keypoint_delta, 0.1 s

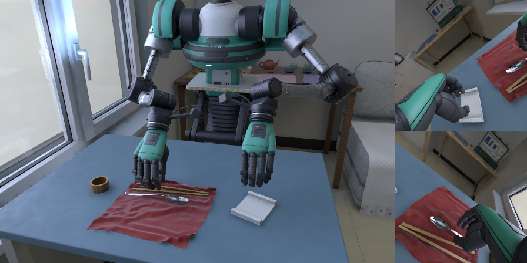R -115 425 671, 2 100 0, -29 1 -96, 21, tips 15 29 124, 21 65 126, 4 65 125, -12 66 122, -27 68 109. L 117 389 628, -3 100 1, 29 0 96, 30, tips 15 -24 125, 21 -69 125, 4 -69 125, -13 -70 122, -28 -72 109. Base. Camera 478, -1 39 92, 100 3 0

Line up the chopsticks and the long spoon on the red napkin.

R511508519502501508500501492t500495500i500505500m500505500r500505500l500505500 L500500500501500505499500496t500500500i500500500r500500500l500501500 B500500500
